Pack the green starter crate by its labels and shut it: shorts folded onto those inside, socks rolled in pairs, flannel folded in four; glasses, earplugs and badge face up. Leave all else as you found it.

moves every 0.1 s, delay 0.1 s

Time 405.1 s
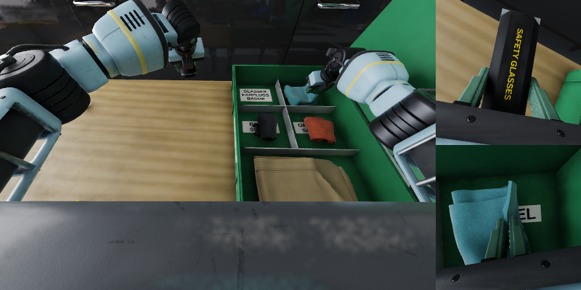C558 R604617398501589545599493511013e595557298 L471586392487584553597500524055e427543305 E500558

R505499500
R506499500500500499510
R505499501
R505498501
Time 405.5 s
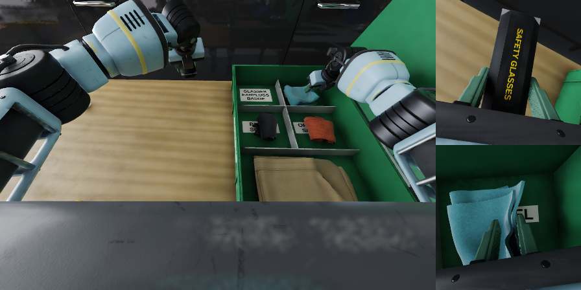C558 R606616398502589545599492511026e595557298 L471586392487584553597500524055e427543305 E500558

R502491500500500499500
R500484499500501499504
R501480499500501499500
R499480499500501499500
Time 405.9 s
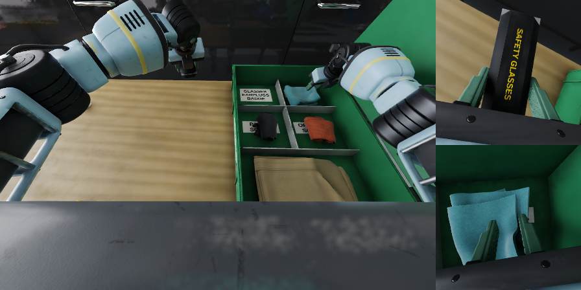C558 R607612399504589545599491511030e597555297 L471586392487584553597500524055e427543305 E500558

R491482498500502500500
R483484496500503501505
R481485496500504501500
R481485496500504501500
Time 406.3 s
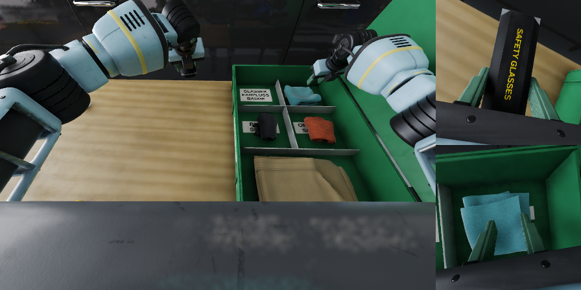C558 R603604397505589545599491508035e602552295 L471586392487584553597500524055e427543305 E500558

R480485496500504502500
R482487496501504502500
R489492498
R497497499500500500503
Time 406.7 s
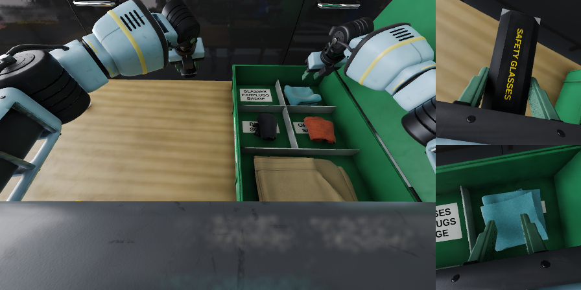C558 R595598396506589546600493501035e604550294 L471586392487584553597500524055e427543305 E500558

hold
hold
hold
hold
R495511501500499502503
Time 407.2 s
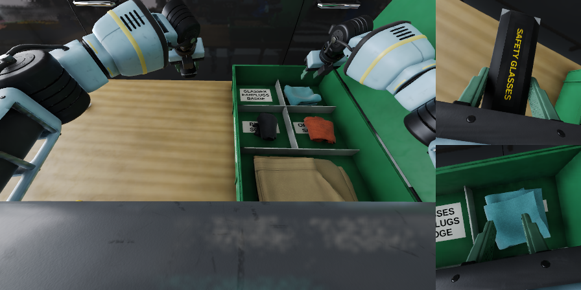C558 R594597395506589546600493501038e605550294 L471586392487584553597500524055e427543305 E500558

R490521501500498503506
R489526500500498503500
R489525501500498503504
R489525500500498503500
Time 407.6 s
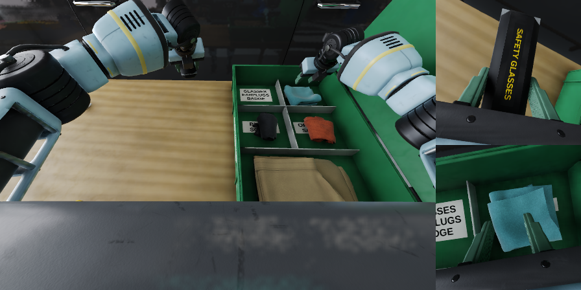C558 R591604396502589546600496503044e603553294 L471586392487584553597500524055e427543305 E500558

R490524500500498503500
R495522500
R498518500
R499517500
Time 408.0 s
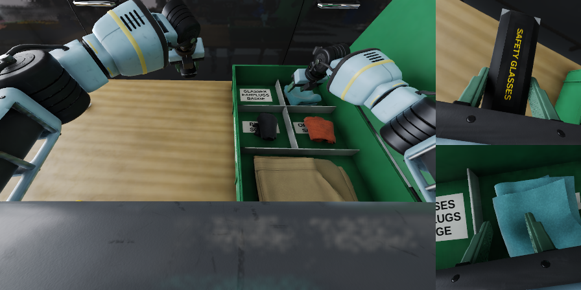C558 R587615396497589545600500506048e600558295 L471586392487584553597500524055e427543305 E500558

R500515500500500500493
R499509499
R497503500500500500494
R496501500
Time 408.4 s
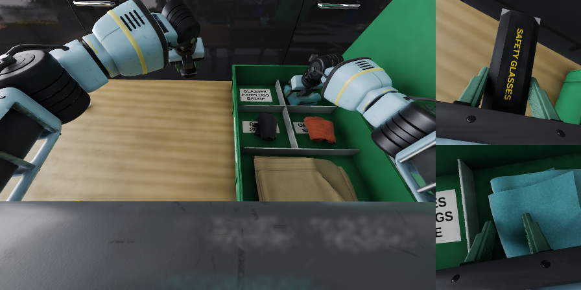C558 R587621396497589545600500506041e598561295 L471586392487584553597500524055e427543305 E500558

R496500500500500500492
R496500500
R496500500500500500493
R496500499
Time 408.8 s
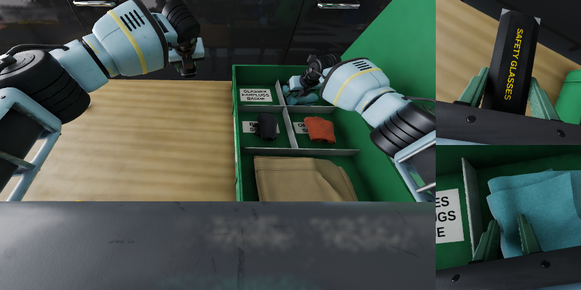C558 R585621396497589545600500506027e598561295 L471586392487584553597500524055e427543305 E500558

R496500499500500500493
R496501500
R496501500500500500494
R497500500
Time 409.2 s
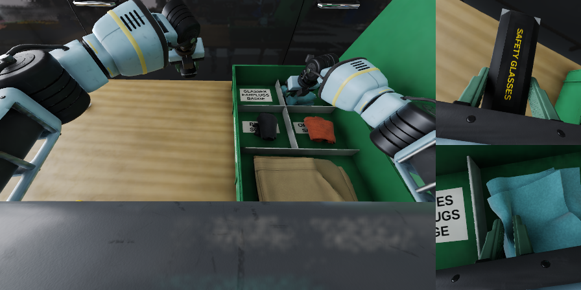C558 R583621396497589545600500506015e598561295 L471586392487584553597500524055e427543305 E500558

R497500500
hold
hold
R500501500500500500494
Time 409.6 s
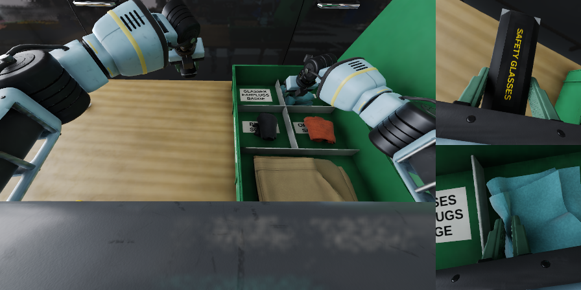C558 R582621396497589545600500506011e597561296 L471586392487584553597500524055e427543305 E500558

R500501500500500500494
hold
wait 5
R501500500500499500510
R502499500
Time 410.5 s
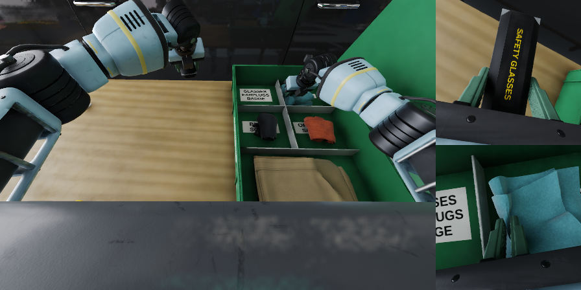C558 R582621396498589546600500506008e597561296 L471586392487584553597500524055e427543305 E500558

R503498500
R503497500
R503497500
R502496500500500500504
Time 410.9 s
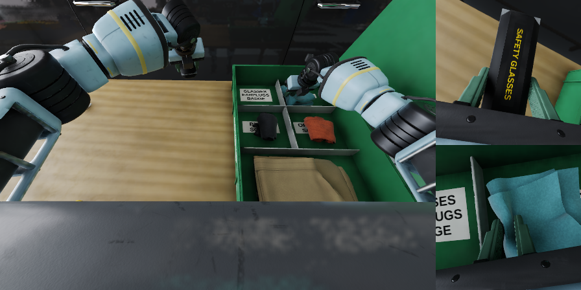C558 R583620396497589546600500507018e598561295 L471586392487584553597500524055e427543305 E500558

R501489500
R501482499
R501478498
R501478498500501500505e508486499
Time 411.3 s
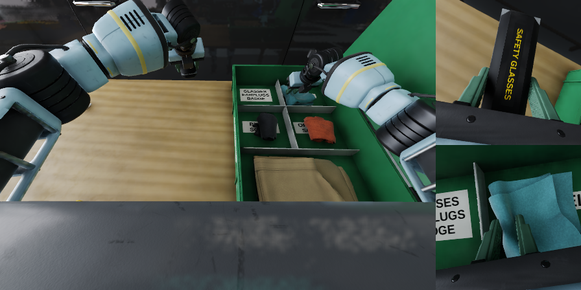C558 R584616396497589546600500507022e600559295 L471586392487584553597500524055e427543305 E500558

R503479499
R506479500500502499503
R506480499499502498500
R505479499500502498503
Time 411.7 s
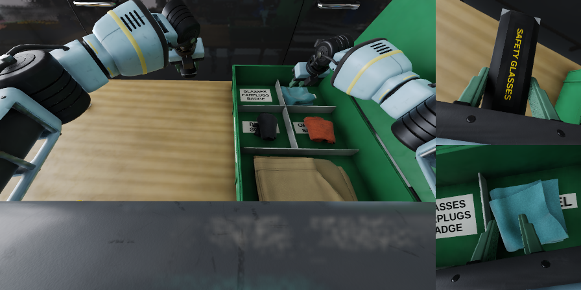C558 R585606395499589546600499505030e603554295 L471586392487584553597500524055e427543305 E500558

R506479499500502499500
R506480499500502499500
R504488500
hold
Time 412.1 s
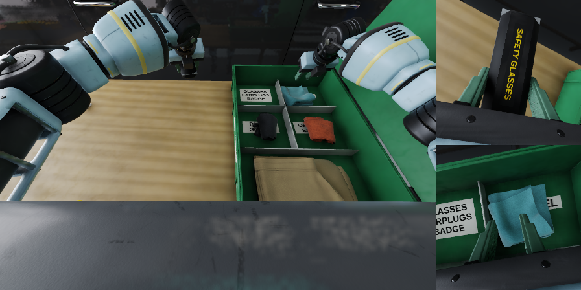C558 R588597395502589546600497502033e605549294 L471586392487584553597500524055e427543305 E500558

hold
hold
hold
R489488500499500501505
R478476501499499502511
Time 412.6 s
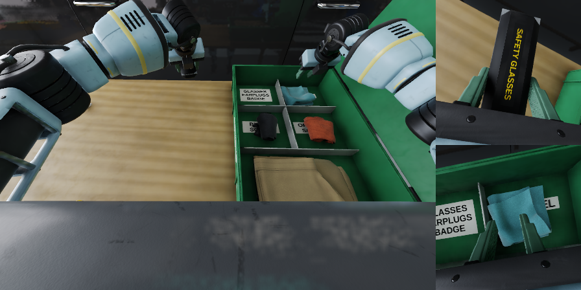C558 R588596395502589546600496501033e605549294 L471586392487584553597500524055e427543305 E500558

R473470501499498502500
R473473500499497502503
R469479501499497501500
R465487501499497500504
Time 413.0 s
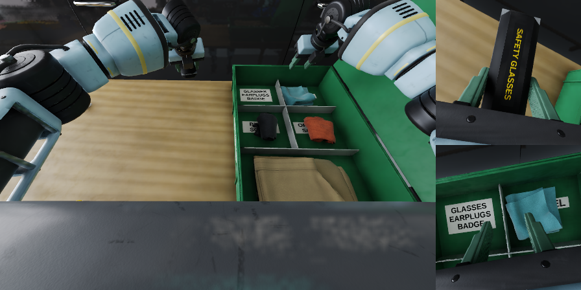C558 R577585395499590544600500504047e601544297 L471586392487584553597500524055e427543305 E500558

R462491502499496500500
R463491502500496500504
R463491501500496500500
R463490501500496500503
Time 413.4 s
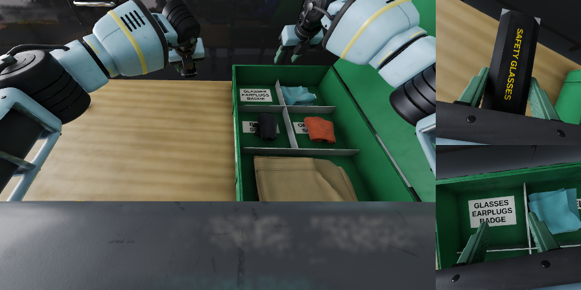C558 R562580395496590543600500510055e592541301 L471586392487584553597500524055e427543305 E500558

R462490501499496500500
R463491501499496500504
R463491501500496500500
R463490501500496500504
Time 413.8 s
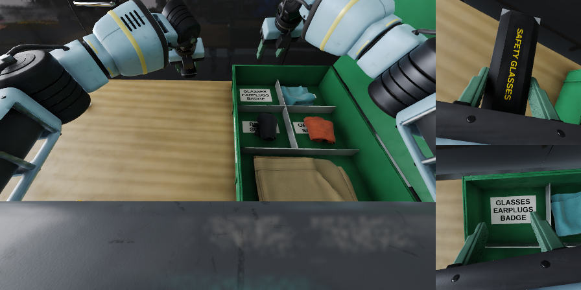C558 R545576396494591542599500516062e581538304 L471586392487584553597500524055e427543305 E500558

R462490501500496500500
R465492501500497500500
R479495501
hold
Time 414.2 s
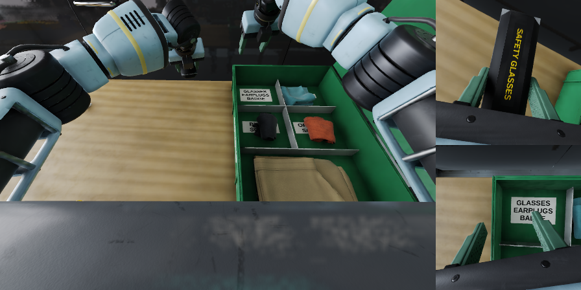C558 R529572396491591541598500521066e567535305 L471586392487584553597500524055e427543305 E500558

R501500500
hold
B500499499
B499495492
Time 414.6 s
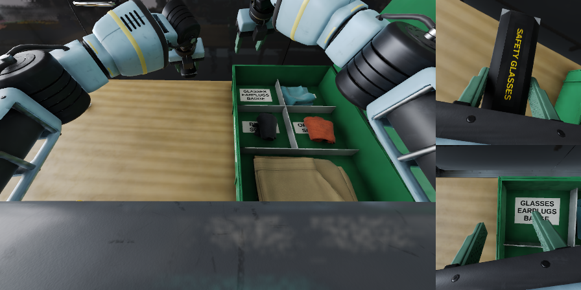C558 R527571396491591542598500521066e565534305 L471586392487584553597500524055e427543305 E500558

B498488479
B497481464
B496474453
B495471448
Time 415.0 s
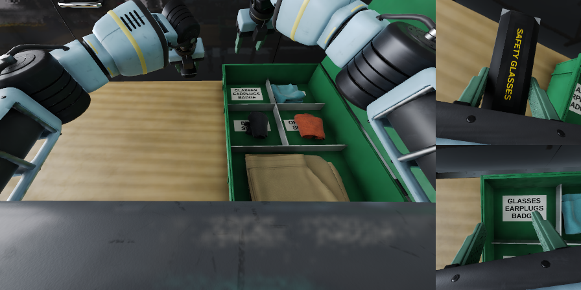C558 R527571396492591542598499521066e566534305 L471586392488584553597499523055e428543305 E500558

B495471450
B496475456
B497481465
B498489479
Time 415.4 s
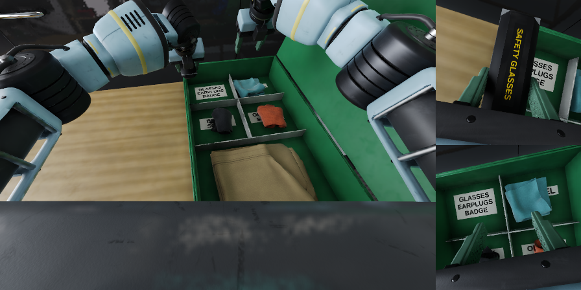C558 R527571397491590542598500522066e565534305 L471586392487584553597500524055e427543305 E500558

hold
hold
hold
hold
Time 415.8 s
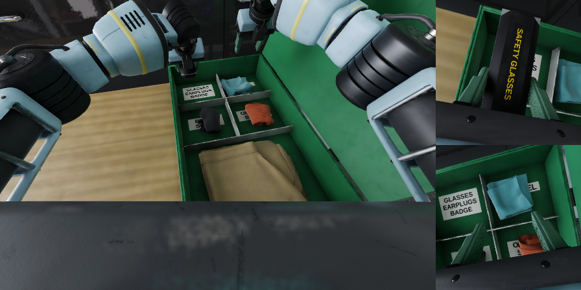C558 R527571396491590542598500522066e566534305 L471586392487584553597500524055e427543305 E500558

hold
hold
hold
hold
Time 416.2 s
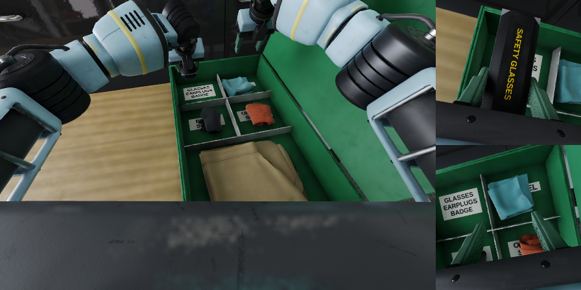C558 R527571396491591542598500521066e565534305 L471586392487584553597500524055e427543305 E500558

L502510505
L504519510
L506524512500501500500
L505522512
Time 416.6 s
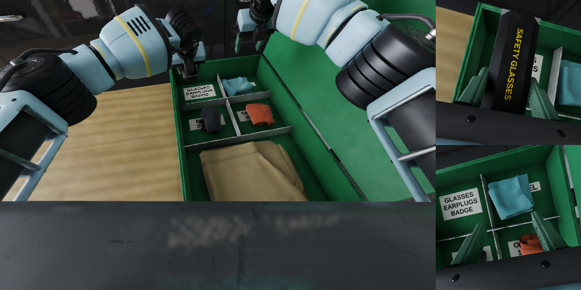C558 R527571396491591542598500521066e566534305 L472591394487584553597500524055e430545306 E500558

L503522507
L501520503
L500520502
L500520502500500500500
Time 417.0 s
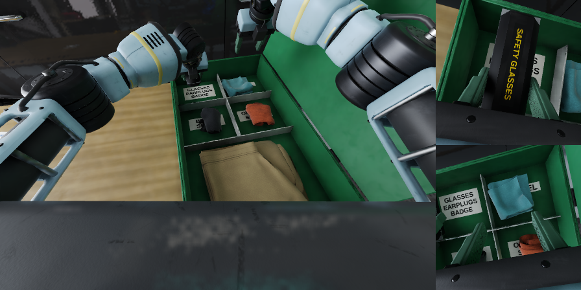C558 R527571396491591542598500521066e566534305 L473600397488584553597500523055e436550305 E500558

L500521501
L501520501
L501518501
L500517500
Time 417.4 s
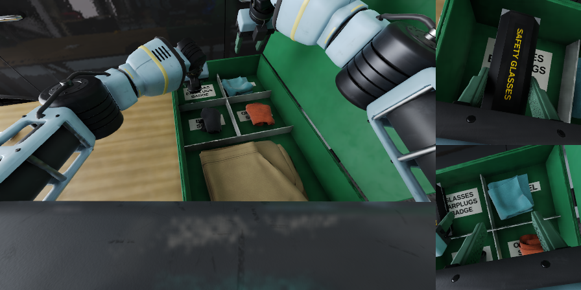C558 R527571396491591542598500521066e566534305 L473609398488584553597500523055e439554305 E500558

L500516500
L500515500
L500515500
L500515500
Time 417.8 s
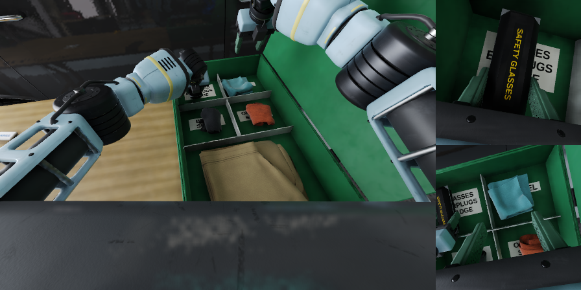C558 R527571396491591542598500521066e566534305 L473617398488584553597500523055e441558304 E500558

L500512499
L500508500
L501505500
L501505500
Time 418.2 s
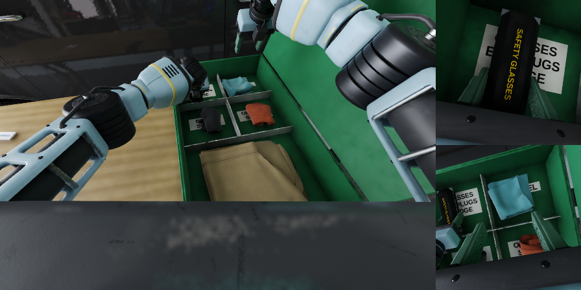C558 R527571396491591542598500521066e566534305 L473622398488584553597500523055e443560303 E500558

L500503500
hold
L499500500
hold
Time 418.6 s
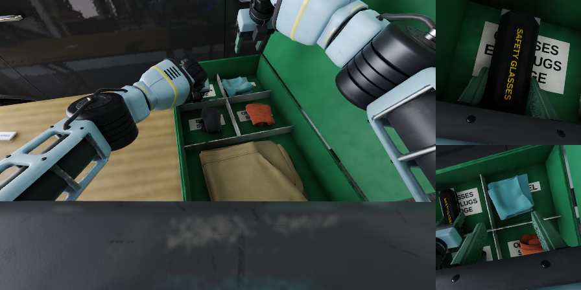C558 R527571396491591542598500521066e566534305 L474623398488584553597500523055e444561303 E500558

hold
L500501500
hold
L501502500
hold
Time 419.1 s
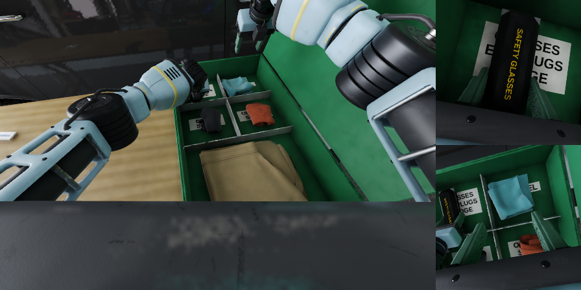C558 R527571396491591542598500521066e566534305 L473624398488584553597500523055e444561303 E500558

L500501500
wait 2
L500500500500500500490
hold
L500500500500500500510
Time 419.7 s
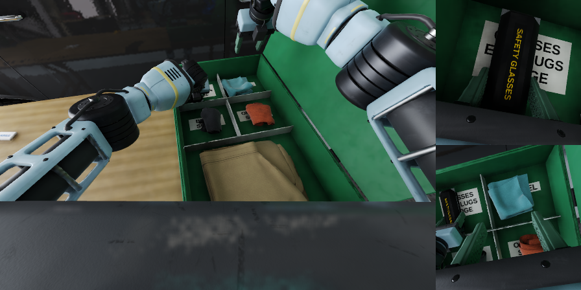C558 R527571396491591542598500521066e566534305 L473624398488584553597500523055e445562303 E500558

hold
hold
hold
L500500500500500500510
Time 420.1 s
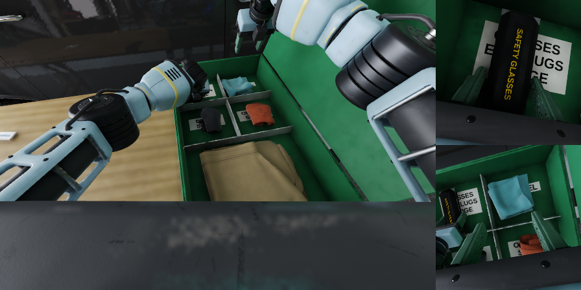C558 R527571396491591542598500521066e566534305 L473624398488584553597500523065e445562303 E500558

hold
hold
hold
L500493499
L501482497
